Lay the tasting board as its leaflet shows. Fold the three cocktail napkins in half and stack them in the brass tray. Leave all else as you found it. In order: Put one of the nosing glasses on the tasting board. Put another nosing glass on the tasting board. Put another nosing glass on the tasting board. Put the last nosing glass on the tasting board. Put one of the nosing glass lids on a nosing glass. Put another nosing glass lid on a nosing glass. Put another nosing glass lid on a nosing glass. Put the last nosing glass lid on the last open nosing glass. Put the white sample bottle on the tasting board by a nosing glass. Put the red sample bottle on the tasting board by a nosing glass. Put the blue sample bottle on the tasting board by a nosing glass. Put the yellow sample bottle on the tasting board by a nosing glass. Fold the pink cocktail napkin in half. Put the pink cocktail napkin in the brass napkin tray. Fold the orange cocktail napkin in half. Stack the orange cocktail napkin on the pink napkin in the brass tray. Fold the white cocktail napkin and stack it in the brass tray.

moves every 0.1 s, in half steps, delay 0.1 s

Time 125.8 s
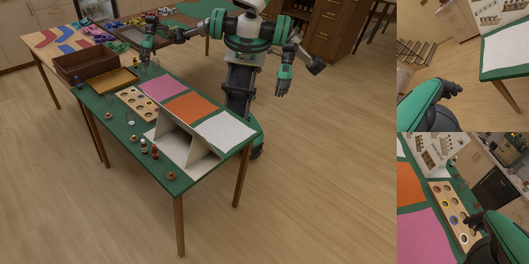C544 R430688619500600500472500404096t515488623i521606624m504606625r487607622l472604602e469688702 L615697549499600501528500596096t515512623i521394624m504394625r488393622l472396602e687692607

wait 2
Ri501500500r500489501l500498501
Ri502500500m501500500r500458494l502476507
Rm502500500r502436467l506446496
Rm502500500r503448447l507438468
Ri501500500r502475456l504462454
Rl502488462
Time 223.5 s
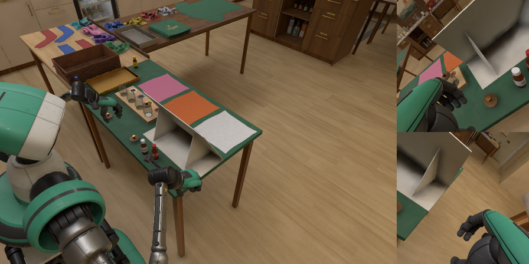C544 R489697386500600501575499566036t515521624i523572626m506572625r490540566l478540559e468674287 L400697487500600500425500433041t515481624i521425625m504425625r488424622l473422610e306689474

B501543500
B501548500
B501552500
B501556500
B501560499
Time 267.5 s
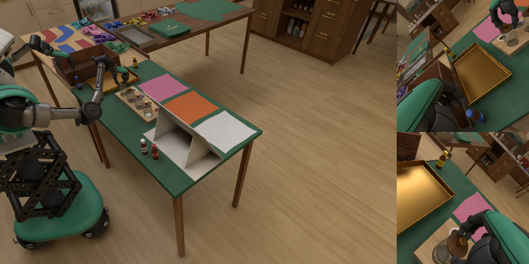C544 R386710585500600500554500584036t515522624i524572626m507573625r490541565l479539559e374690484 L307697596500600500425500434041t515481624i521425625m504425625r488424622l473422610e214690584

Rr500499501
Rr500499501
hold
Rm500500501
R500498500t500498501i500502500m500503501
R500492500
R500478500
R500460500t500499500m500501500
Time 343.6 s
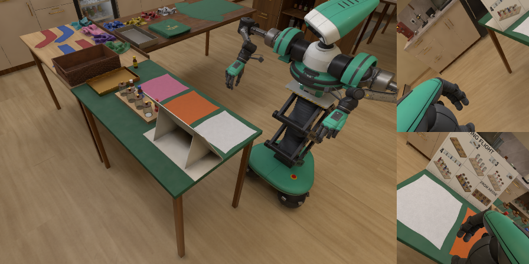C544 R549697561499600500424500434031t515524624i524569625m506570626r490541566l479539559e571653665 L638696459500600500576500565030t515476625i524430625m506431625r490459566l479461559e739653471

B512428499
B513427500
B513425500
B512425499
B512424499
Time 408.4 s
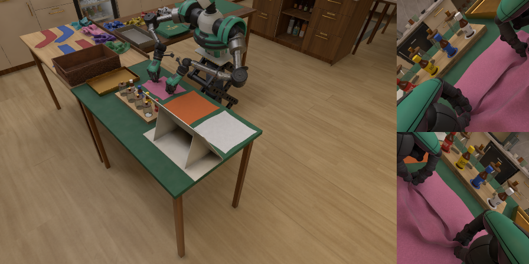C544 R433735630501600499454499411000t516539624i525552626m508555624r491541558l479540552e417675733 L461737596499600501588500547000t516457621i523445625m505445622r490457557l479459552e564699580

R499502502i493480491m497487493 L503504499t503475487i496517492
Rr499501499 Li497518492
Rr500502499l500501499 L501504498t503475487i497519492m500512494
R500504500t504535482 L501502498
hold
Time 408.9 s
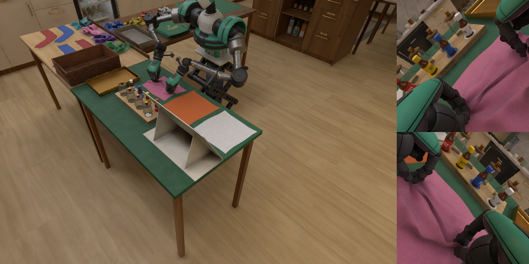C544 R433735630500600499454500411000t516539624i525551626m508555624r490543556l478542551e417675733 L461737596499600501588500547000t516456621i520445626m505446623r490457556l478459551e564699580

Li499520492
hold
Lt503474486i498520491
L500502500
R499502502 Li495520491m500510495
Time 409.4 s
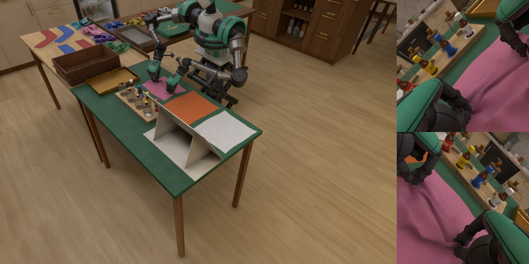C544 R433735630500600499454500411000t516539624i525551626m508555624r490543556l478542551e417675733 L461737596499600501588500547000t518455621i526446626m505449622r490457556l478459551e564699580

Li493518492
Lm501508496
Lt503475487i496520491
hold
L501502498
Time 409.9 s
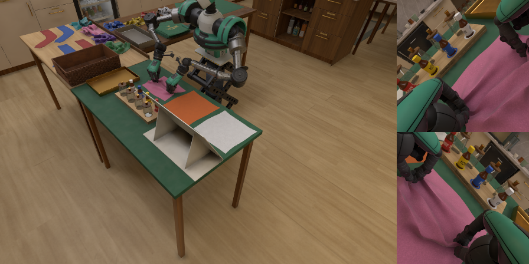C544 R433735630500600499454500411000t516539624i525551626m508555624r490543556l478542551e417675733 L461737596500600501588500547000t517454621i521445626m505450622r490457556l478459551e564699580

hold
Lm499509495
R500500500 L500500500i497522490
R500496500 L500496500
R500490500 L500490500
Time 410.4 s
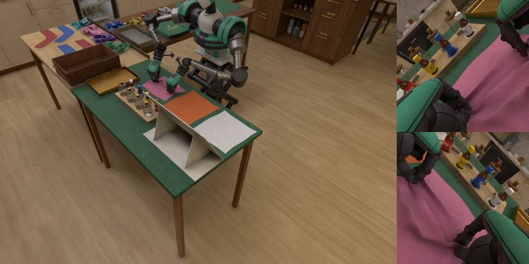C544 R433735630500600500454500411000t516539624i525551626m508555624r490543556l478542551e417675733 L461736596500600501588500547000t519453621i526445627m503452621r490457556l478459551e564698580

R499482502 L499482502m502506497
R499474502 L500474500t500475487i492521491
R500470500 L500470500
R500466500 L500468500t500475486i491522491m499507496
R498464499 L500466500t499474485m498508495
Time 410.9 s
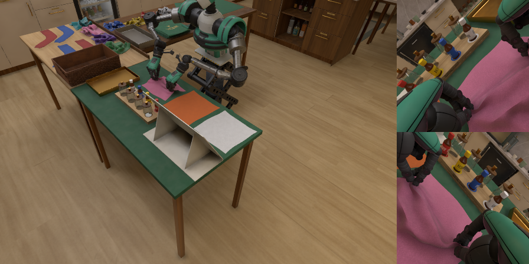C544 R433728630500600499454500411000t516539624i525551626m508555624r490543556l478542551e417672733 L461729596500600501588500547000t520454622i528445627m507452622r490457556l478459551e563697579

R500464500 L500464500
R500464500 L502462501i491523490m499508495
R500462500 L502464501
R500462500 L501464498i492523490
R500464500 L500464500498502499500m501507496
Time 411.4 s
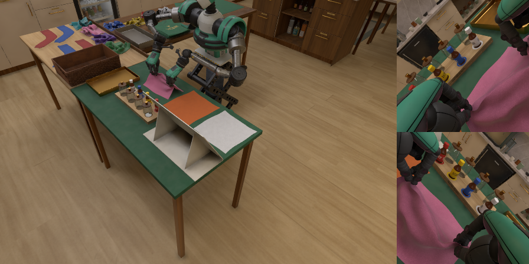C544 R433720630500600499454500411000t516539624i525551626m508555624r490543556l478542551e416669734 L461721596500600501588500547000t518453622i524444627m504453621r490457556l478459551e561695577

R500464500e496478498 L500464500
R500464500 L500464500
R500462500 L501464498
R500462500 L501462498m502506497
R500464500 L502466501
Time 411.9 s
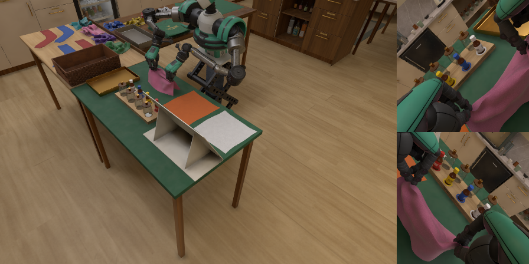C544 R433710630500600500454500411000t516539624i525551626m508555624r490543556l478542551e416665733 L461712596500600500588500547000t518453622i525445627m504454621r490457556l478459551e558692576

R500466500502498501500 L500466500e487484494
R500470500 L500470500t501473485m499508495
R500476500 L500476500t500473485i492524489
R500480500 L500482500
R500486500 L500488500
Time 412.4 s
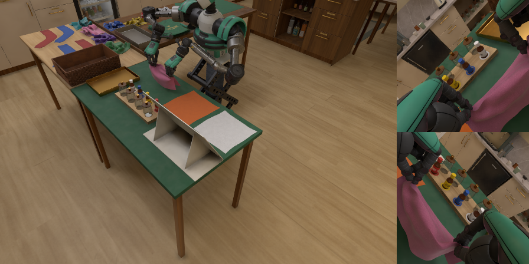C544 R433703630500600500455500411000t516539624i525551626m508555624r490543556l478542551e415662733 L461705596500600500588500547000t519453622i527445627m503455620r490457556l478459551e556690575

R500492500 L500492500i491524490m502505497
hold
hold
Lm500506496
hold
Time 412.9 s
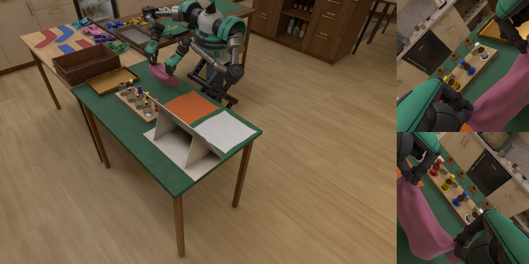C544 R433702630500600500455500411000t516539624i525551626m508555624r490543556l478542551e415662733 L461704596500600500588500547000t520453622i527445627m506454621r490457556l478459551e555689574

Lt500473485
hold
Lt500472485
hold
Lm498508495
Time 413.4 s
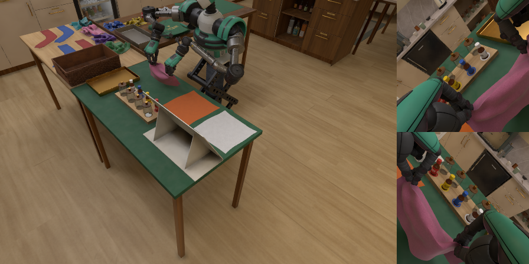C544 R433703630500600500455500411000t516539624i525551626m508555624r490543556l478542551e415662733 L461704596500600500588500547000t520453622i528445627m507454622r490457556l478459551e555689574

hold
Lt500472484i490525489m498509495
hold
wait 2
B501499497
B504497488
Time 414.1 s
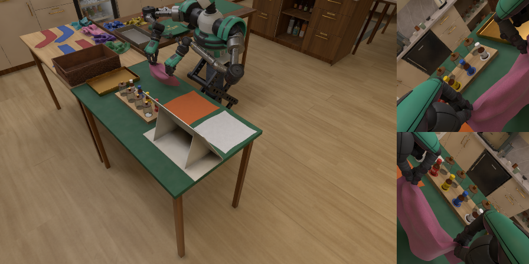C544 R433703630500600500455500411000t516539624i525551626m508555624r490543556l478542551e415662733 L461704596500600500589500546000t520453622i526445627m506454622r490457556l478459551e555689574

B509493474
B515489459
B519484446
L495500502499500497500 B523481436
B525479428
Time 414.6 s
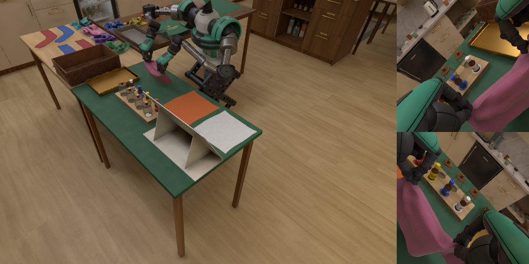C544 R415703646500600501442500419000t516539624i525551626m508555624r490543556l478542551e413662750 L438704608500600500595500533000t520453622i526445627m506454622r490457556l478459551e527689573

B527478423
B527477421
B526478423
B524479429
B522482438
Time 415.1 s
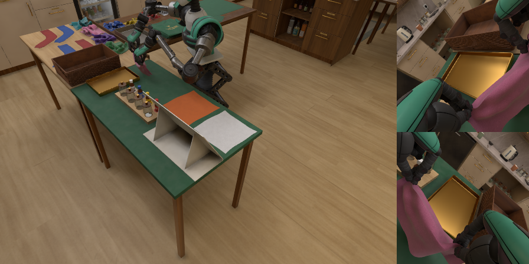C544 R391703677500600500424500435000t515539624i525551626m508555624r490543556l478542551e416662781 L404704634501600500600499509000t520453622i526445627m506454622r490457556l478459551e478689580

B519486449
B514490462
B508493477
hold
hold
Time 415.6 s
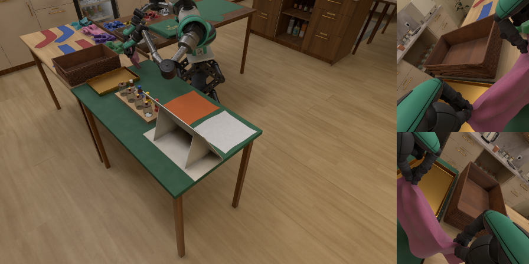C544 R381703698500600500415500447000t515539624i525551626m508555624r490543556l478542551e420662795 L388704653501600500600499495000t520453622i526445627m506454622r490457556l478459551e458689587

hold
hold
hold
hold
hold
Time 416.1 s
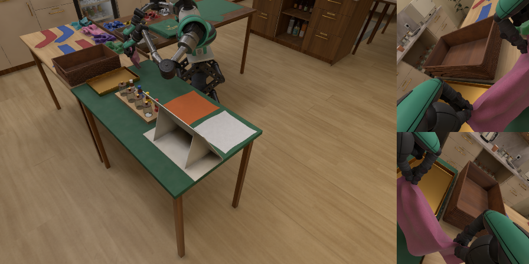C544 R382703698500600500415500447000t515539624i525551626m508555624r490543556l478542551e420662794 L389704653500600500600500495000t520453622i526445627m506454622r490457556l478459551e458689587

hold
hold
hold
hold
hold
hold
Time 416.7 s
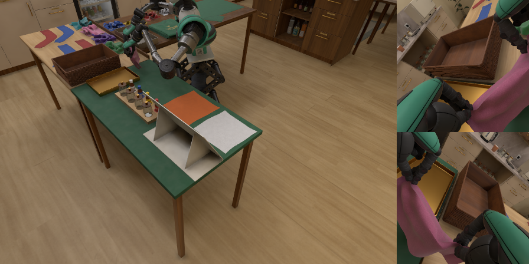C544 R382703697500600500415500447000t515539624i525551626m508555624r490543556l478542551e420662794 L389704653500600500600500495000t520453622i526445627m506454622r490457556l478459551e458689587

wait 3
R502500496 L498498495
R503498490500502500500 L496498489502502501500
R502498481500504500500 L492498480502506501500
R505496471500506500500 L487498472500508500500
R508496460500508500500 L482496460500510500500
